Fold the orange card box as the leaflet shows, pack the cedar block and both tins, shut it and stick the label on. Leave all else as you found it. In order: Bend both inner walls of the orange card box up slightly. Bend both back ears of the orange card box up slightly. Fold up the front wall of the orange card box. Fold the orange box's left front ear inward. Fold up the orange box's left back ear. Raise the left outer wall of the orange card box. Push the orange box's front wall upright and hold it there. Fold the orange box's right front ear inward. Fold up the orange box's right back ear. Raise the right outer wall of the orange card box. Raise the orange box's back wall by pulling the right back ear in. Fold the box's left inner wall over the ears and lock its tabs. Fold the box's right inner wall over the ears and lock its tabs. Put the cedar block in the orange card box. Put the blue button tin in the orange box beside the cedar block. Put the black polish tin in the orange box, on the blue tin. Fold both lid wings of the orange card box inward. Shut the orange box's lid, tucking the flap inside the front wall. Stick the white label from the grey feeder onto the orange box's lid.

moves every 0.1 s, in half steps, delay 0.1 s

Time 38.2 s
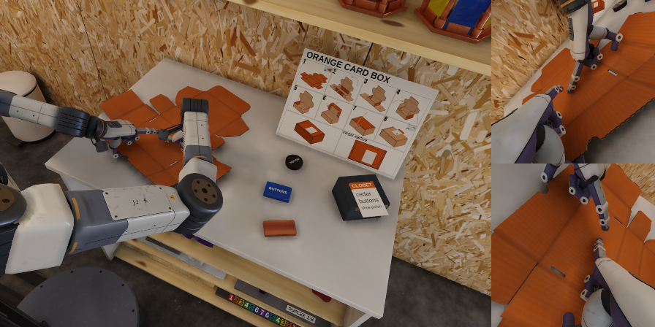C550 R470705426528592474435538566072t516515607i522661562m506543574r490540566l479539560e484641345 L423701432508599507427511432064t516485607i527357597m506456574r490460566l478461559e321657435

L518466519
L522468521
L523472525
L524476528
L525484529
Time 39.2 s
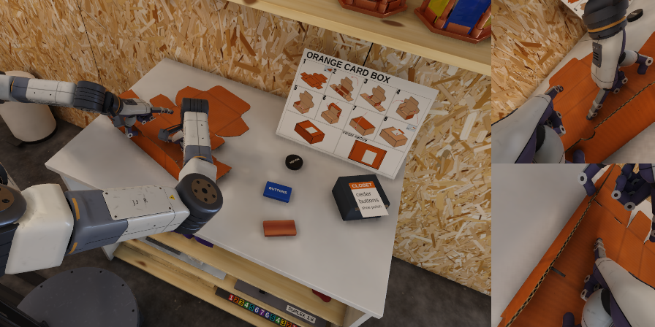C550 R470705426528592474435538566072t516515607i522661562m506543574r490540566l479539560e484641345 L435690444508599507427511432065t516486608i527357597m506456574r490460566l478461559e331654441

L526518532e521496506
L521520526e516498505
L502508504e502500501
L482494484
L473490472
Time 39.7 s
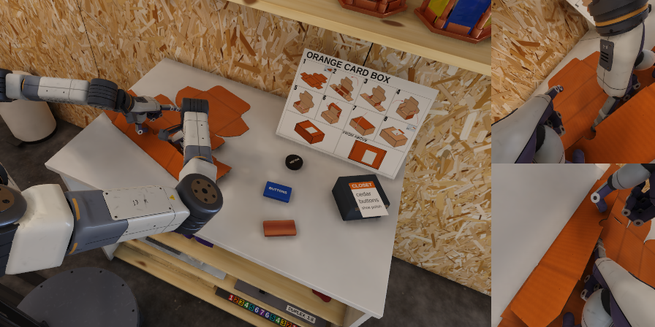C550 R470705426528592474435538566072t516515607i522661562m506543574r490540566l479539560e484641345 L440692449508599507427511432064t516485607i527357597m506456574r490460566l478461559e335653442

L470496470
L470502470
L472504471
L473494472498504503500
L474478475496508505500
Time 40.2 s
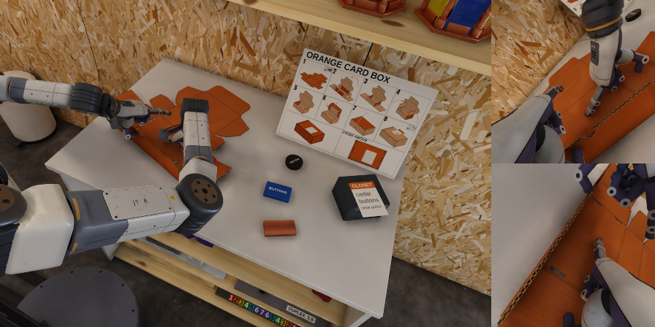C550 R470705426528592474435538566072t516515607i522661562m506543574r490540566l479539560e484641345 L431690440508599507427511432063t516485607i527357597m506456574r490460566l478461559e327654440

L473464479495512506500
L468462489494518508500
L451472508496532512500e447440533
L430486530496546515500
Ri508496513 L417496543497552518500
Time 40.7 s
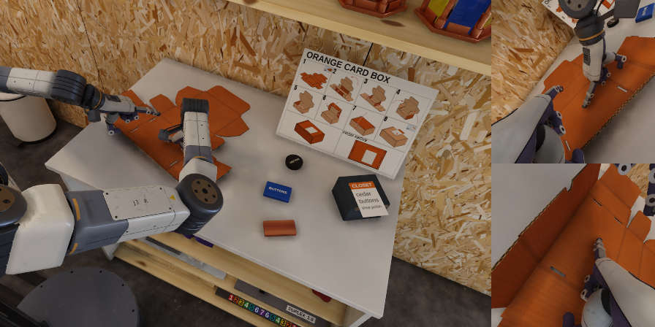C550 R470705426528593474435538566072t516515607i522661562m506543574r490540566l479539560e484641345 L422682436502600504417504445063t516485607i527357597m506456574r490460566l478461559e321646444

L413498545497554518500
L414500548496556519500
L414500548496556519500
Ri508496513 L415500546495556516500
L413498545495556516500
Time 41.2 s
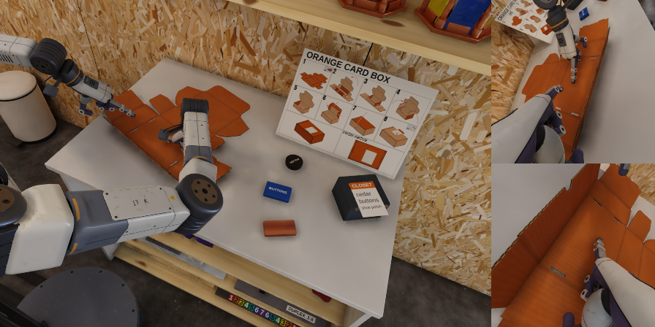C550 R470705426528593474435538566072t516515607i522661562m506543574r490540566l479539560e484641345 L398681447487599504401487492063t516485607i527357597m506456574r490460566l478461559e299622448

L412500546497556518500
L420500542497552518500
L452502524497534510500
Ri508496513 L483502510
hold
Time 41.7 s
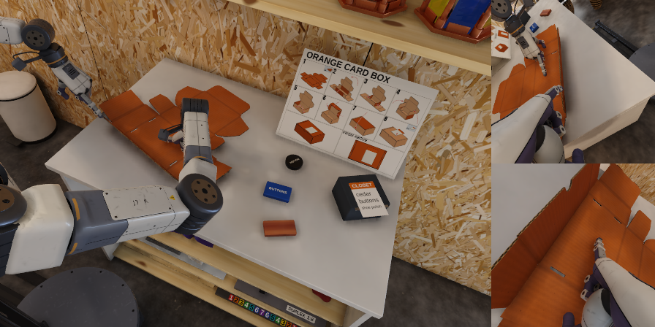C550 R470705426528592474435538566072t516515607i522661562m506543574r490540566l479539560e484641345 L377681458477597510410475536063t516485607i527357597m506456574r490460566l478461559e291611445

hold
L509530514501508506500
Ri508496513 L516560525504516508500
L521574528504520511500
L518568529506520509500
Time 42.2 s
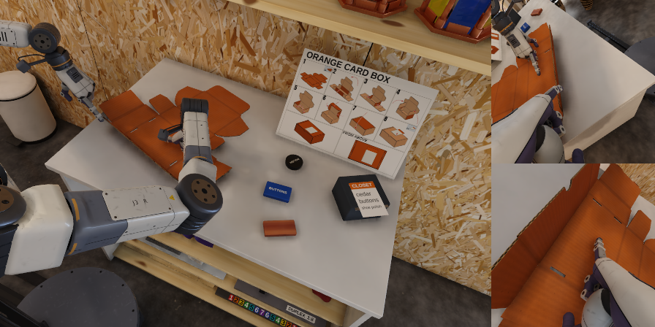C550 R470705426528592474435538566072t516515607i522661562m506543574r490540566l479539560e484641345 L379686460475596512413472541063t516485607i527357597m506456574r490460566l478461559e295616447

Ri508496513 L519542534504514505500
L518516539502508504500
L524492538
L530476533
L539472525
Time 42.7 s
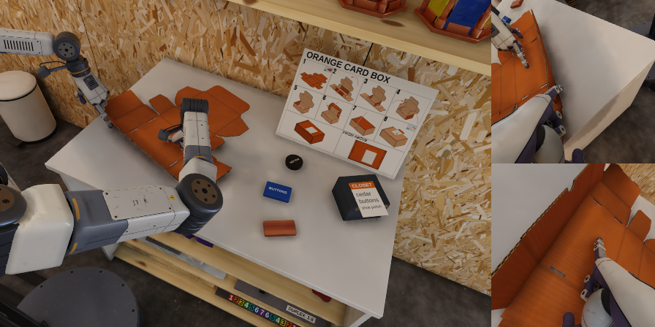C550 R470705426528592474435538566072t516515607i523661561m506543574r490540566l479539560e484641345 L383695469471594518420466550063t516485607i527357597m506456574r490460566l478461559e305624450

L545476517
L551484506i498499499
L554492495i497498498e542508511
L552500481i497497497e538510509
L545506474i497496495e531512506
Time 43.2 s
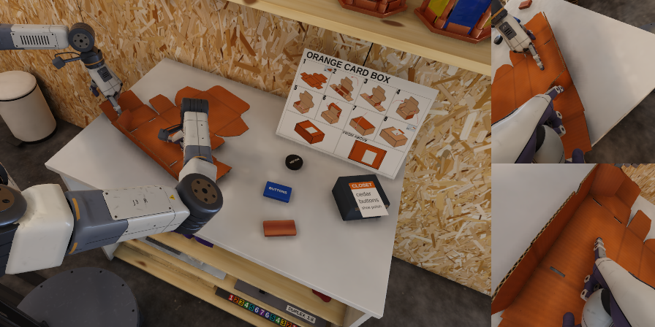C550 R470705426528592474435538566072t516515607i523661561m506543574r490540566l479539560e484641345 L395689471471594518420466550063t516485607i527358598m506456574r490460566l478461559e315627453

Ri508496513 L535512464i498495494
L527516461i501496494
L516518459i505498497
Ri508496513 L505516466i508497496
L497504500i509497496
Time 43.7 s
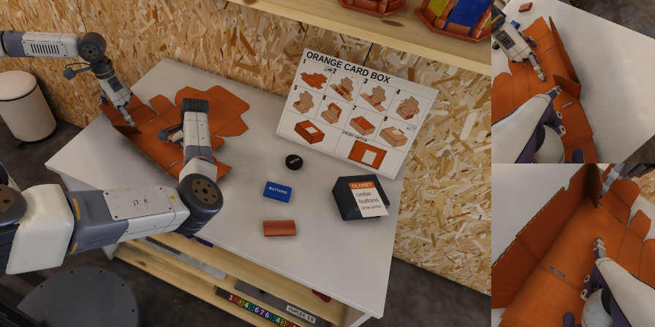C550 R470705426528592474435538566072t516515607i523661561m506543574r490540566l479539560e484641345 L404692462471594518420466549064t516485607i525354594m506456574r490460566l478461559e321630454

L494490538
L485484554i502497495
Ri508496513 L473488549i496501501
L463490542i492504505
L464492541498502499500i494505507
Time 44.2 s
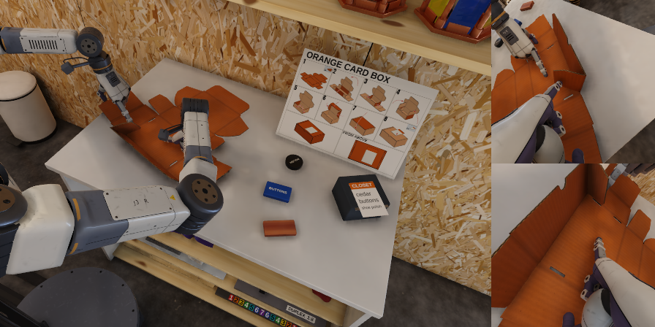C550 R470705426528592474435538566072t516515607i523661561m506543574r490540566l479539560e484641345 L399689470471594518420466549066t516485607i530352591m506456574r490460566l478461559e317628454

L482484554496504495500i498504505
Ri508496513 L504476568496506489500
L522482580500506483500i501501501
L532496590507506480500
Ri508496513 L536506595513506480500
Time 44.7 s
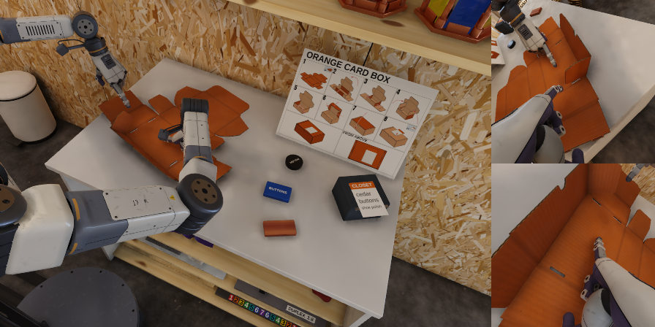C550 R470705426528592474435538566072t516515607i523661561m506543574r490540566l479539560e484641345 L398685484480596517419473553063t516485607i526357597m506456574r490460566l478461559e318626455

L540512596517506478500
L538522589516506479500e548508506
L534532578512506484500
Ri508496513 L531548566508504489500
L524558548
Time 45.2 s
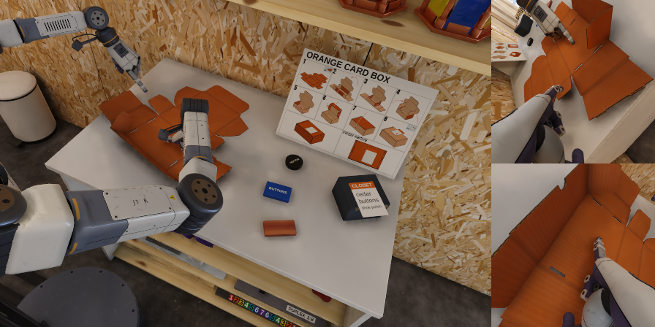C550 R470705426528592474435538566072t516515607i524661561m506543574r490540566l479539560e484641345 L409690509500596530418483555063t516485607i527357597m506456574r490460566l478461559e335630456

L515542526
hold
Ri508496513 L500504503
hold
L500506500
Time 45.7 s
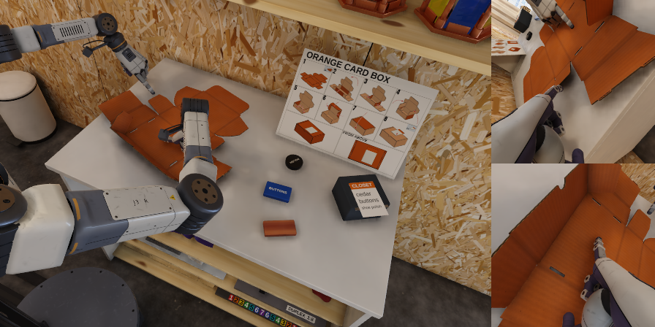C550 R470705426528592474435538566072t516515607i524661561m506543574r490540566l479539560e484641345 L411696514501595531418483555063t516485607i527357597m506456574r490460566l478461559e341632456

L506522492500498500500
Ri508496513 L511534486
L517528480500498500500
L523512480
Ri508496513 L524498481
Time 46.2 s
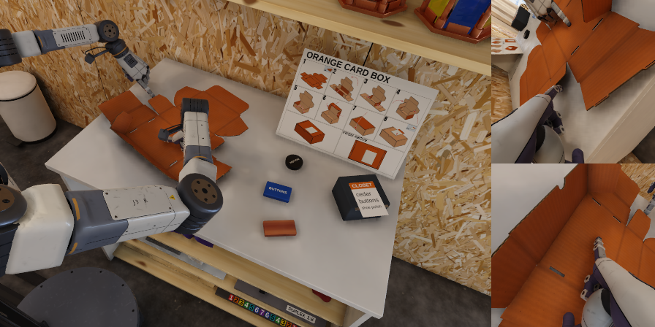C550 R470705426528592474435538566072t516515607i524661561m506543574r490540566l479539560e484641345 L413701511500595531417483554063t516485607i527357597m506456574r490460566l478461559e341634455

L523490483
L522484484i500501502
L521478486i499502503
Ri508496513 L525478484
L528480479499500502500i499499499
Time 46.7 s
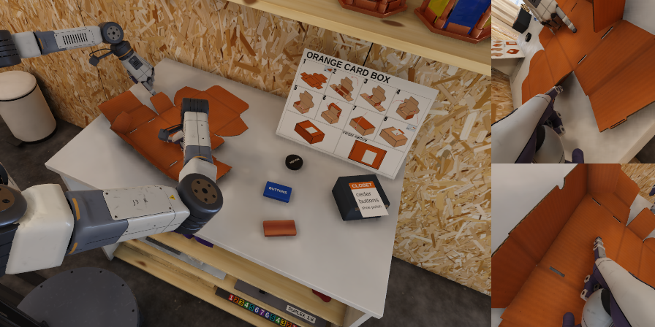C550 R470705426528592474435538566072t516515607i524661561m506543574r490540566l479539560e484641345 L419697506500595531417483554063t516485607i527358599m506456574r490460566l478461559e340634455

L535486474502500504500i500496496
L537492471505500506500i501494492
Ri508496513 L539500469506500509500i501496495e520494503
L537508471504500511500i501497495e526494502
L533520477504500508500i501498496
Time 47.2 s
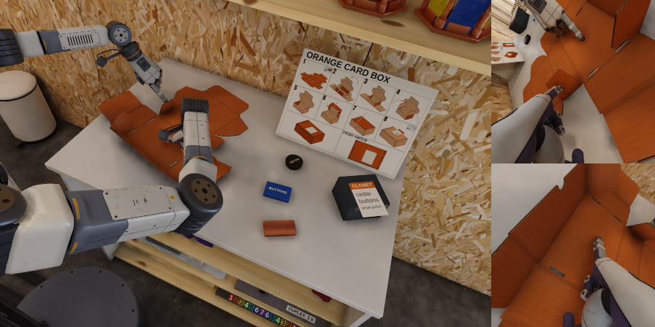C550 R470705426528592474435538566072t516515607i525661561m506543574r490540566l479539560e484641345 L427694498496594534418477553064t516485607i526356596m506456574r490460566l478461559e343633455

L523526483i501499498
Ri508496513 L499506504498500499500i501500500
L475484523496500495500i501503505
L459486537494500491500
L455500539493500490500i500503505
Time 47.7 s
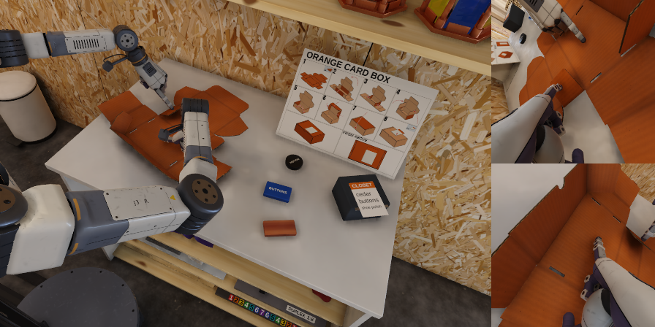C550 R470705426528592474435538566072t516515607i525661561m506543574r490540566l479539560e484641345 L429694497494594535419475553064t516485607i528355595m506456574r490460566l478461559e345633455

L454502541493500492500i499501502
Ri508496513 L451494538495500496500i499500499
L439484534496500502500i499497497
Ri508496513 L428480528494502508500i500496495
L413482522489504514500i500496495
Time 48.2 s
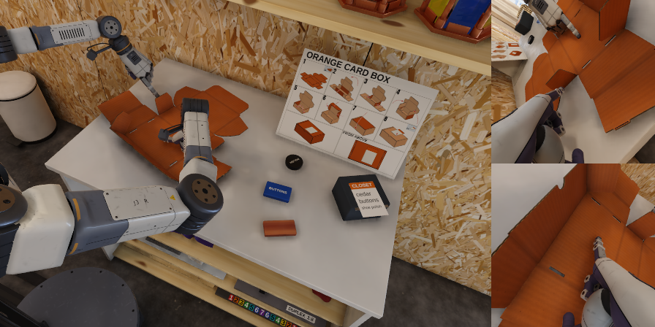C550 R470705426528592474435538566072t516515607i525661561m506543574r490540566l479539560e484641345 L416692506499595530418482554062t516485607i527358599m506456574r490460566l478461559e337632456

L401488515486504519500i500497496
L395490513484504521500i500500499e465472506
Ri508496513 L398494513484504521500i500501501
L408510513490504517500i500502502
L426528509493502512500
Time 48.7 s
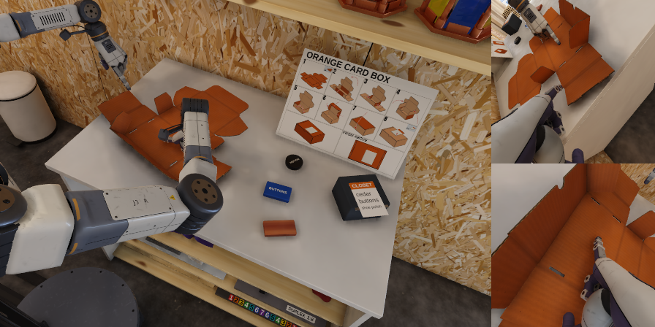C550 R470705426528592474435538566072t516515607i525661561m506543574r490540566l479539560e484641345 L389688509485597519423476559064t516485607i527355595m506456574r490460566l478461559e328625457

Ri508496513 L451546505
L477554497
L505548486
Ri508496513 L527534478
L539518472
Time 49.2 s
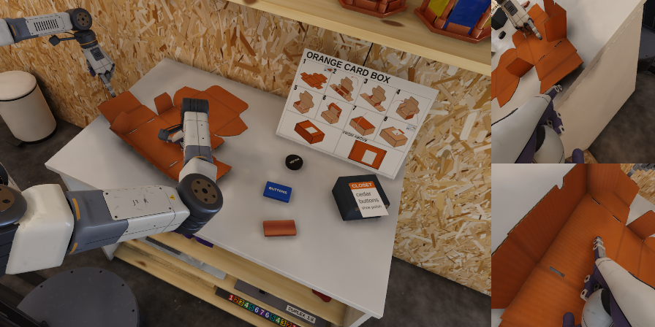C550 R470705426528592474435538566072t516515607i526661561m506543574r490540566l479539560e484641345 L378698509480597517425474561063t516485607i527356596m506456574r490460566l478461559e325628456

L543508467
Ri508496513 L544502465
L544502465498500499500
L540500467497500498500i500500501
L537496471495500496500i500501502e504498501
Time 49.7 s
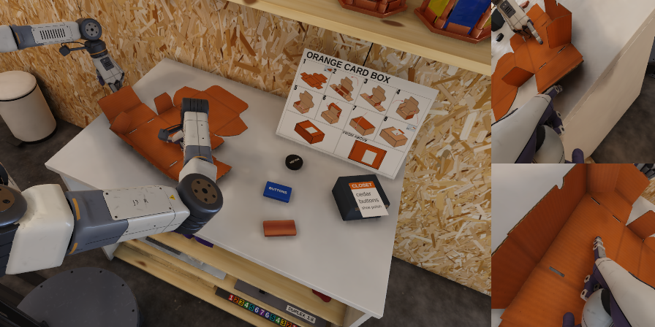C550 R470705426528592474435538566072t516515607i526661561m506543574r490540566l479539560e484641345 L389700500480597517425474561063t516485607i527357597m506456574r490460566l478461559e326631455

L536492472495500494500
Ri508496513 L536488472492500491500i501499498
L536478472490500490500
L535470474491500488500i500497495
L532472474493500490500i500496495
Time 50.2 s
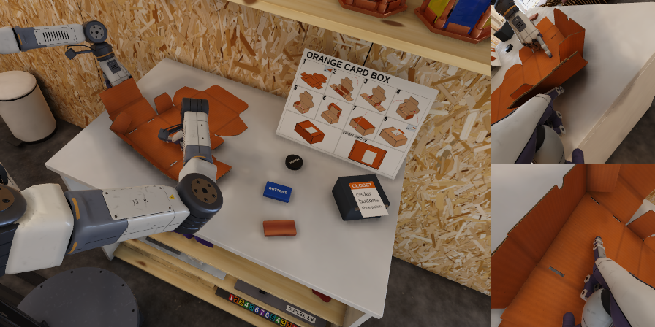C550 R470705426528592474435538566072t516515607i526661561m506543574r490540566l479539560e484641345 L398697491486598511424482562062t516485607i527359599m506456574r490460566l478461559e327631455

Ri508496513 L532478474493500492500i499495493
L535482474i499494493
L534486475497500498500i499496495
L522494484i499499499
Li500501502
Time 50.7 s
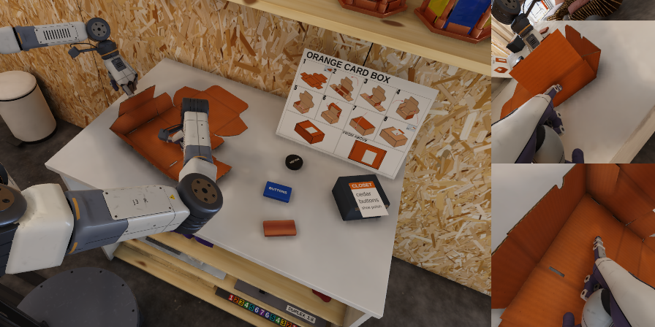C550 R470705426528592474435538566072t516515607i526661561m506543574r490540566l479539560e484641345 L407691484492599507423489563064t516485607i526355594m506456574r490460566l478461559e328632455

Li501503504
Li502503505
Li503503503
Li503500500
L502502501i502496495
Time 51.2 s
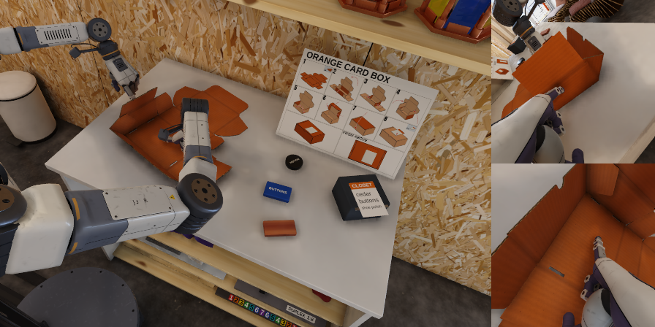C550 R470705426528592474435538566072t516515607i526661561m506543574r490540566l479539560e484641345 L408691483492600506423490563062t516485607i527360601m506456574r490460566l478461559e328632455

L499502504i500494493
L488508513i498494493
L475512526i497494493
L469518531502500504500i496496494
L470522530505500506500i497497495
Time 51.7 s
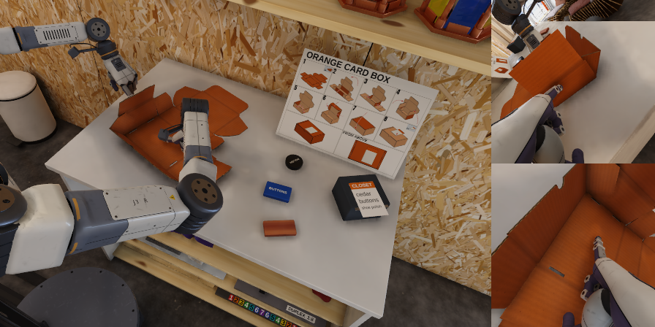C550 R470705426528592474435538566072t516515607i526661561m506543574r490540566l479539560e484641345 L405692485492599507423490563064t516485607i527354595m506456574r490460566l478461559e327632455

L472526527507500508500i499497495
Ri508496513 L473526525507500508500i502497495
L469512531i504497495
L462494537i503499499
L457480540i501500500
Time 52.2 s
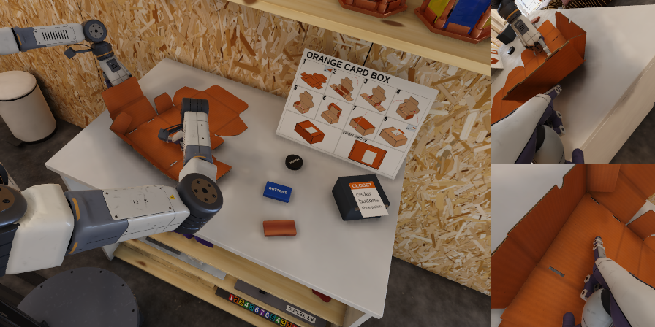C550 R470705426528592474435538566072t516515607i526661561m506543574r490540566l479539560e484641345 L397697492487598511424483562065t516485607i526353592m506456574r490460566l478461559e326632454

L458474539498498499500e486474509
L465462533497496498500i500502503e484474508
L472448527495494496500i500503504
L484434515495494496500i500502503
L492426507495492494500i500501501
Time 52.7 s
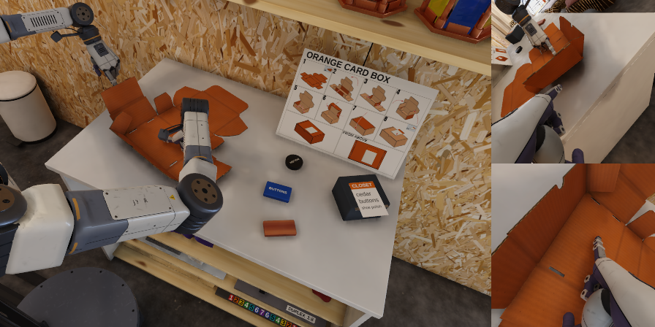C550 R470705426528592474435538566072t516515607i526661561m506543574r490540566l479539560e484641345 L386685501489599509421486560064t516485607i527355595m506456574r490460566l478461559e321625456

L510428490495488494500
L524436475495486494500i500498498
L539442462495484494500
L545450457495486494500
L532470471496490495500i500501501
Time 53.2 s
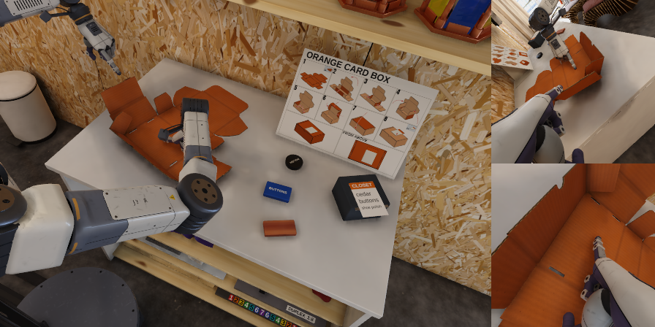C550 R470705426528592474435538566072t516515607i526661561m506543574r490540566l479539560e484641345 L390668496494600504415493552064t516485607i527355595m506456574r490460566l478461559e316621456

hold
L502504501i500502502
hold
Li500501501
hold
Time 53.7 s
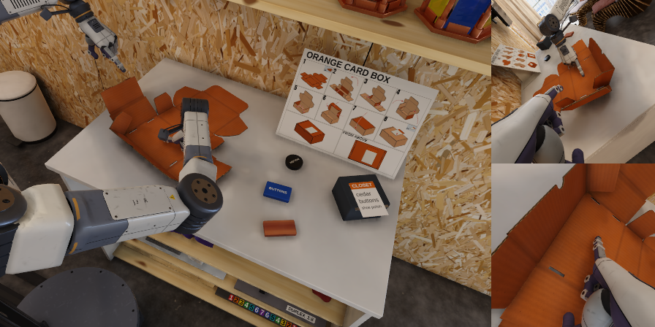C550 R470705426528592474435538566072t516515607i526661561m506543574r490540566l479539560e484641345 L394664492496600503413495548063t516485607i527356597m506456574r490460566l478461559e314621455

Lt500500501i500502502
Lt501504508i499509510m500499511
Lt503513515i498522520m499490532
Lt502522514i498529522m499461546
Lt499522507i498527517m501441536
Lt497514501m501457517
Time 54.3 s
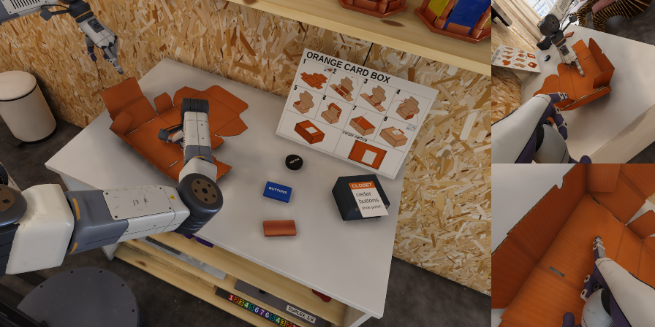C550 R470705426528592474435538566072t516515607i526661561m506543574r490540566l479539560e484641345 L394664492496600503413495548072t518498622i525377616m505444609r490460566l478461559e314621455

Li499508503m501477501
Lm500490499
Lt499501500
R500522493 L515502484500490500500t499489501i500509501m500506500e491496498
R504522498487494490500 L538500446498472499500m500513500e473492492
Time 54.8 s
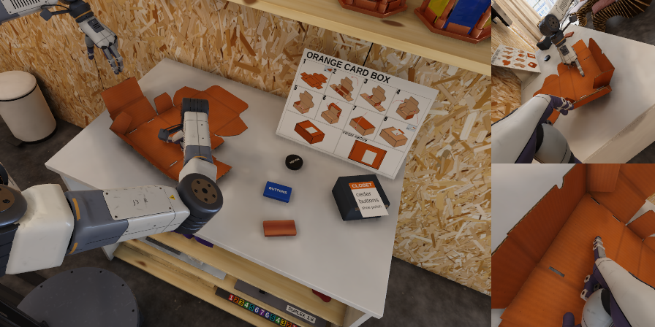C550 R470705426528592474435538566072t516515607i526661561m506543574r490540566l479539560e484641345 L394664492496600503413495548096t515512623i524395624m506395625r490460566l478461559e314621456

R506522502489494492500i508496513 L556498417500460497500t500493501i500507501
R505520504i508496513 L562496409500456497500i500506500
R506520505489494492500i508495513 L562498409498456496500
R507520508 L562498411498456496500
R505518506492496491500i503496512 L560500410498454496500t500500499
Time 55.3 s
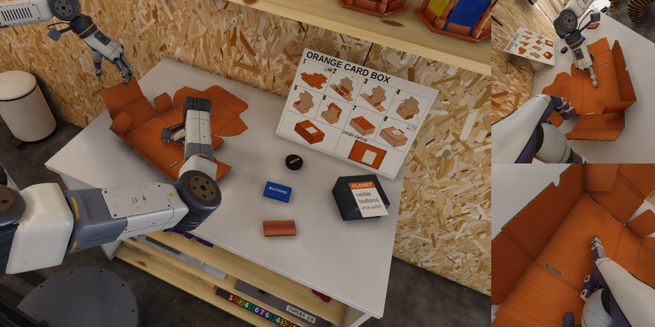C550 R472705428527593475433537564071t516515607i533660563m506543574r490540566l479539560e483640348 L409663469498600501401497513080t515502625i523408625m506408625r490460566l478461559e309621453

R504518505492496491500i497496512 L559504409497450498500t500497499
R505518504i490497512 L548512416497446500500t500499500m500501500
L536524429498442503500t500495501i500503501m500503501r500500499
Ri490497512 L525534437496438505500t500498500i500499500m500500501r500501500
Ri490496512 L520542440494432508500i500499500m500499500
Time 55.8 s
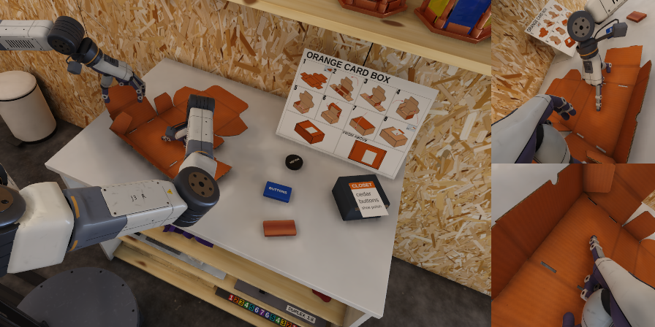C550 R472705430527593476431536563071t516515607i534659565m506543574r490540566l479539560e482640349 L421665448497600499404497470077t515500625i523409625m506409625r490460566l478461559e318628454

R504518501i490496512 L517546445494434508500
Ri490496512 L513550452495442506500
Ri490496512 L510558467498460506500r500499500
Ri490496512 L506568485499478504500e519532482
L504568501
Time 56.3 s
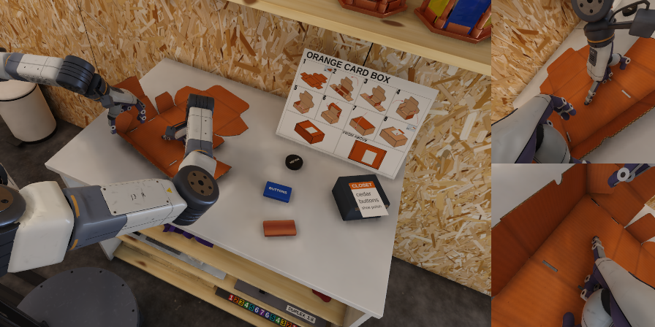C550 R472705430528593476430536562072t516515607i530660564m506544574r490540566l479539560e482640349 L425677433494600493433491427076t515499624i523408625m506408625r490460566l478461559e334643449

Ri491496512 L509560512
Ri492496512 L517546520
Ri494496512 L527526533
Ri497496512 L529518535
Ri499496512 L524522531
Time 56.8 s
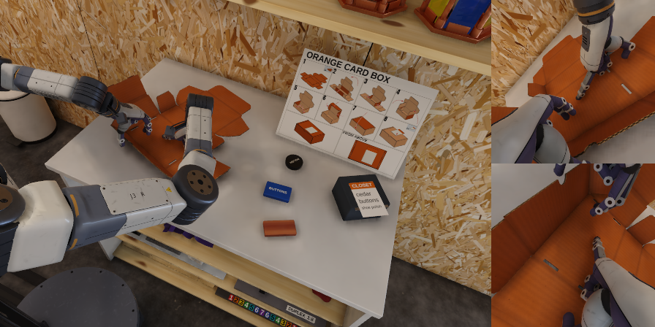C550 R472705430528593476431537562072t516515607i527660563m506544574r490540566l479539560e482640349 L428691436493599493435490424076t515499624i523408625m506408625r490460566l478461559e335647447

Ri501496513 L516532522
Ri502496513 L510538513
Ri503496513 L507538508
L505536506
R501514498497500498500 L504530505t500498501
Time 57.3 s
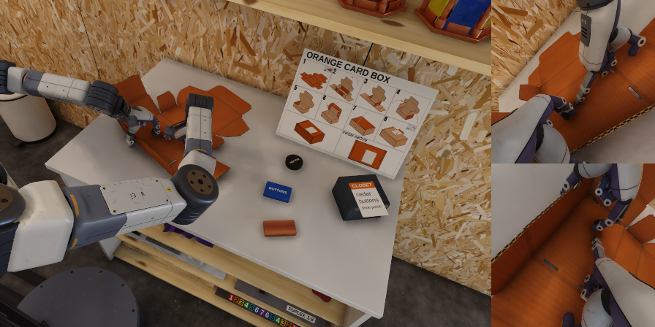C550 R472705430528593476431537563072t516515607i530660563m506544574r490540566l479539560e482640350 L432698441493599493435490425077t515500624i523408625m506408625r490460566l478461559e337649445

R494506508505500506500 L500524503
R490498517514500515500i500496512 L499524502t500498501i501497500m501497501
R489490522517500520500i499495512 Lt500498500m501496501
R496474515515500516500i498494512e515498486 Lt500498500i501495500m501495501
R506456502i498494511 Lm501494501
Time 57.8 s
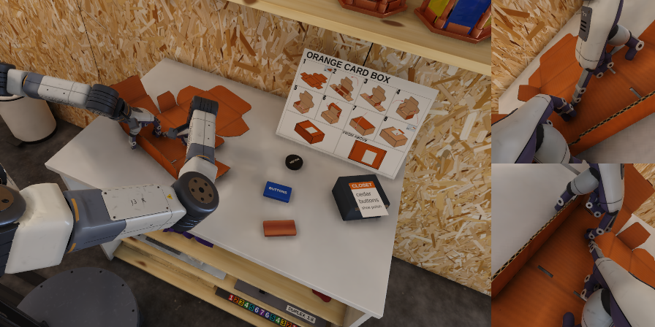C550 R469704433517597485428522566070t516515607i530656577m506544574r490540566l479539560e482642347 L433699442496600495435493424073t515499625i523411625m506411625r490460566l478461559e337650445

R516442492i498494510 Li501494500m502493501
R521436486497500498500i498495508 Li501493500
R525438474495502496500i499495508 Lm502492501
R528444456492504497500i499495506 Li502492499
R533450440492508497500i500497504 Lm501492501
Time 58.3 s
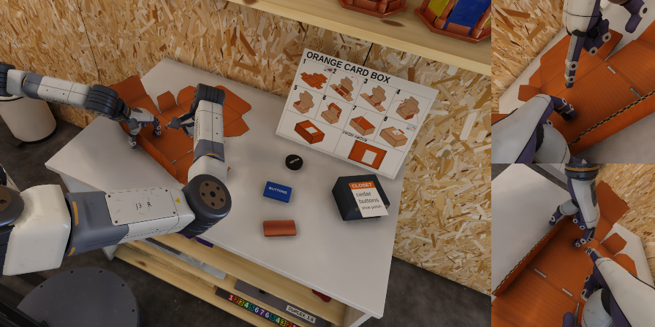C550 R472688430515598487428520567065t516515607i527647593m506544574r490540566l479539560e489637341 L433699442496600495435494424073t515498625i523411626m507410625r490460566l478461559e337650445

R536454429495510496500 Lt500500499i502491499
R532460421495512496500
R520468420496512499500 Lm501491502
R502482421496512499500 Lt500501500i500499499m501490501
R482498424497514500500 Li499500500m501489502
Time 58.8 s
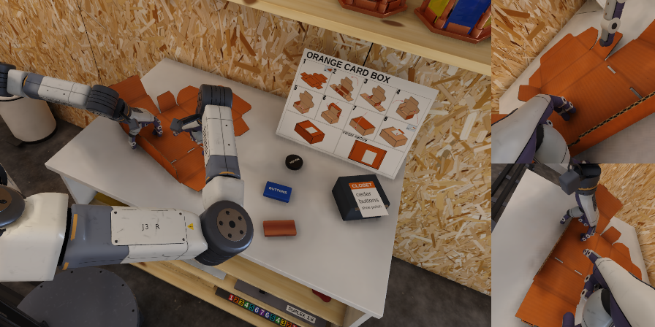C550 R480676409517597482436525572064t516515607i527644597m506544574r490540566l479539560e499633323 L433699442496600495435494424076t515498624i525403625m506410624r490460566l478461559e337650445

R468508423497514500500 Li499502500
R461514423497514500500e507500425 Lt500500501i499503501m501488502
R458514423499514502500 Li499504501
R460514424499514502500 Li499505501m501487502
R469510441499512502500 Lt501498500i499505500
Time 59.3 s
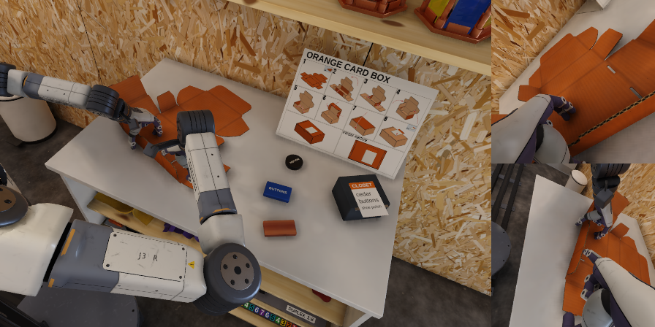C550 R470677385515597479447526581064t516515607i527644597m506544574r490540566l479539560e502633299 L433699442496600495435494424078t515500624i524404625m506410625r490460566l478461559e337650445

R488506473 Li499506500m501486502
R500504497 Lt501497500i500501500m500499501
Lt500495501i500500501m500503501r500500497l501500498
Lt500498501i500499501
Lt500497500i501500500m500504500r500500497l501500497
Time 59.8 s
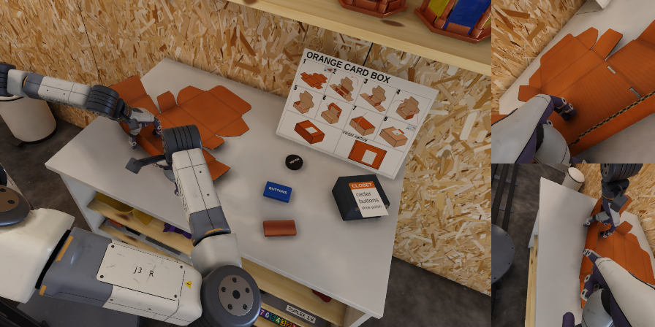C550 R467678379514597478450526583064t516515607i527644597m506544574r490540566l479539560e501633295 L433699442496600495435494424071t515496625i523410626m506411625r490460565l479461558e337650445

Lt500499500m500503500
R505504506 Lt500500499i501498499m500502500
R505504506 Lt500501500l500500501
Lr500500501
Lt500501500l500500502
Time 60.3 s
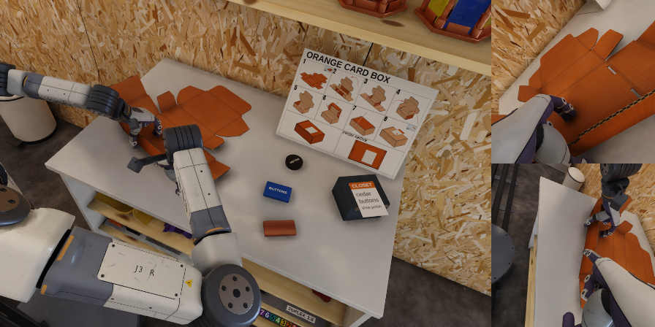C550 R467678380514597478450526583064t516515607i527644597m506544574r490540566l479539560e501633295 L433699442496600495435494424070t515496624i523410625m506412624r490460563l479461556e337650445

Lr500500501
R502504504 Lr500500501
R508524513497496498500
R515552524494492495500
R519568532491490496500 Ll500500501
R520568533491490496500 Lr500500501
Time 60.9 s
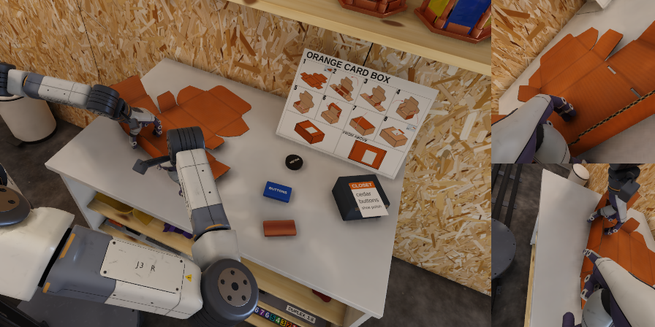C550 R469687384517595475447530579064t516515607i527644597m506544574r490540566l479539560e500636300 L433699442496600495435494424071t515497624i523410625m506412624r490460564l479461558e337650445

R526550532494492495500
R535528529
R539510535498498499500
R535498539
R526492545
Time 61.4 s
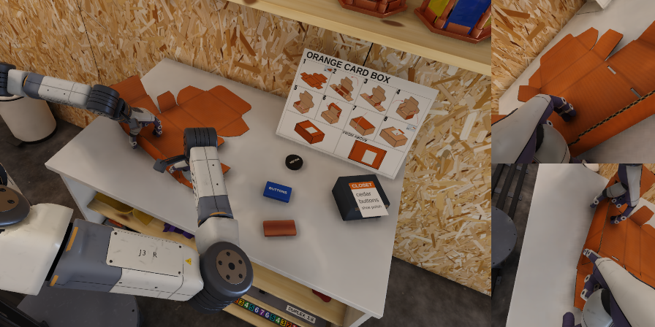C550 R477693391520594472444534575064t516515607i528644597m506544574r490540566l479539560e499638307 L433699442496600495435494424071t515497624i523410625m506412624r490460565l479461559e337650445

R519492552501500498500i497501498
R505498554i495503495
R492504554i493503495
R480510550i493504495
R469510544i496502498
